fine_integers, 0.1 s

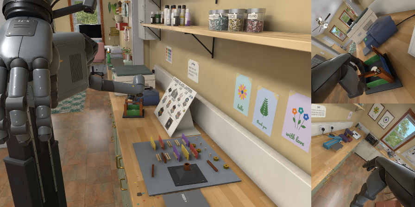R 480 -499 530, -1 0 -100, 50 -87 -1, 96, tips 17 -13 122, 29 106 123, 6 107 125, -18 107 121. L 57 726 102, -19 -1 -98, 62 -78 -11, 0, tips 17 -35 107, 25 -55 108, 6 -45 64, -14 -43 56. Base. Camera 740 -762 660, -31 89 -32, 94 33 0
47976,-49904,52985,-30314,-8144,148,9600,1687,-1272,12193,2906,10596,12350,560,10700,12461,-1797,10679,12108,5664,72619,10249,-28955,-10242,2765,0,1705,-3522,10695,2471,-5541,10849,560,-4505,6369,-1354,-4259,5638,0,0,0

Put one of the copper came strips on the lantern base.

47873,-49989,52963,-30312,-8140,142,9600,1682,-1266,12195,2905,10593,12350,560,10697,12462,-1797,10676,12109,5604,72615,9543,-28941,-10236,2821,0,1780,-3847,10556,2477,-5089,10601,560,-4514,6370,-1343,-4263,5630,0,8,1
